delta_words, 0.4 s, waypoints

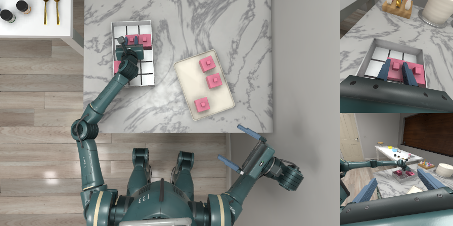R 216 754 -75, -85 14 51, 46 -30 84, 110. L -147 1027 358, -4 62 78, 100 0 5, 32. Base. Camera 1095, 2 100 3, 100 -2 0

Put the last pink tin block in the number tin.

L right 21 up 41 near 21 cw 5 open 8 B500500500
